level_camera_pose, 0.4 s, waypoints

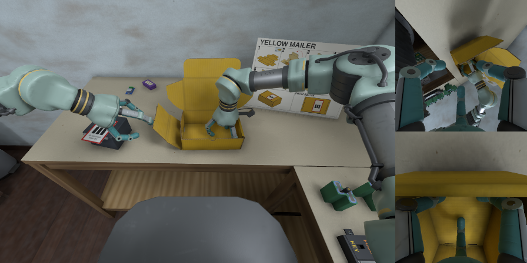R 103 504 439, 1 100 4, -49 3 -87, 65, tips 0 -41 143, 36 20 143, -35 20 143. L -175 364 361, 62 73 29, -28 -14 95, 66, tips 0 41 144, 36 -20 143, -35 -20 143. Base. Head 0 48. Camera 519, 0 74 67, 100 0 0
R526626360501600504451503413065t500500500i500500500m500500500 L456591340562573529472486595066t500500500i500500500m500500500 B500500500 E500500

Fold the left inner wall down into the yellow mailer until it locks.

R526630360500600505451505413071i497506505m496504502 L459600340562573530471486595066 E499500
